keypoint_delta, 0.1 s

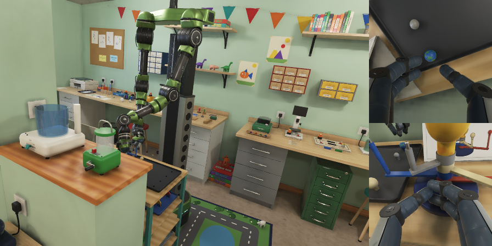R -306 650 1378, -31 36 -88, -94 0 33, 0, tips 0 -5 144, 12 4 146, -12 3 144. L -294 610 1121, -11 99 4, 51 9 -86, 27, tips 0 23 145, 12 -21 147, -12 -22 147. Base. Camera 1443, 3 29 96, 99 -11 0

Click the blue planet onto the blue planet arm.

R499505502505503501496503504t500500499i500500500m500502502 L500510501503500496498499504t500500499i500500500m500500500 B500500500
